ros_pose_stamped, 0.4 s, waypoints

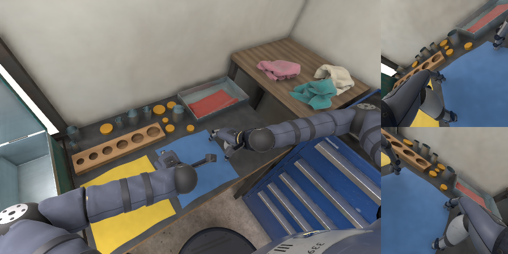R 467 -65 35, 0 9 -100, 98 20 2, 85, tips 15 -4 124, 24 96 126, 6 97 126, -10 40 66, -22 39 60. L 435 134 36, 3 -8 -100, -98 -20 -2, 85, tips 15 3 124, 24 -97 125, 7 -97 126, -10 -41 66, -22 -40 60. Base. Camera 170 213 665, 55 -26 -80, -33 -94 8
right_pose: {position: {x: 0.4674, y: -0.0647, z: 0.0352}, orientation: {x: -0.632, y: -0.773, z: -0.034, w: 0.027}}
right_gripper: {position: 0.0850}
right_thumb: {thumb_x: 0.0147, thumb_y: -0.0035, thumb_z: 0.1245}
right_index: {index_x: 0.0237, index_y: 0.0961, index_z: 0.1259}
right_middle: {middle_x: 0.0062, middle_y: 0.0968, middle_z: 0.1257}
right_ring: {ring_x: -0.0101, ring_y: 0.0400, ring_z: 0.0662}
right_little: {little_x: -0.0216, little_y: 0.0390, little_z: 0.0598}
left_pose: {position: {x: 0.4353, y: 0.1345, z: 0.0359}, orientation: {x: 0.774, y: -0.632, z: 0.036, w: 0.020}}
left_gripper: {position: 0.0847}
left_thumb: {thumb_x: 0.0146, thumb_y: 0.0028, thumb_z: 0.1245}
left_index: {index_x: 0.0237, index_y: -0.0966, index_z: 0.1255}
left_middle: {middle_x: 0.0068, middle_y: -0.0971, middle_z: 0.1257}
left_ring: {ring_x: -0.0098, ring_y: -0.0405, ring_z: 0.0660}
left_little: {little_x: -0.0217, little_y: -0.0395, little_z: 0.0595}
base: {forward: 0.0000, left: 0.0000, turn_left: 0.000}

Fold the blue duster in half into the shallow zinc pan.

right_pose: {position: {x: 0.4663, y: -0.0646, z: 0.0144}, orientation: {x: -0.634, y: -0.773, z: -0.027, w: 0.018}}
right_gripper: {position: 0.0851}
right_thumb: {thumb_x: 0.0149, thumb_y: -0.0026, thumb_z: 0.1245}
right_index: {index_x: 0.0236, index_y: 0.0958, index_z: 0.1258}
right_middle: {middle_x: 0.0061, middle_y: 0.0969, middle_z: 0.1257}
right_little: {little_x: -0.0213, little_y: 0.0390, little_z: 0.0600}
left_pose: {position: {x: 0.4349, y: 0.1334, z: 0.0146}, orientation: {x: 0.774, y: -0.632, z: 0.029, w: 0.014}}
left_gripper: {position: 0.0844}
left_thumb: {thumb_x: 0.0147, thumb_y: 0.0027, thumb_z: 0.1245}
left_index: {index_x: 0.0237, index_y: -0.0963, index_z: 0.1253}
left_middle: {middle_x: 0.0067, middle_y: -0.0973, middle_z: 0.1257}
left_ring: {ring_x: -0.0098, ring_y: -0.0405, ring_z: 0.0661}
left_little: {little_x: -0.0215, little_y: -0.0395, little_z: 0.0596}
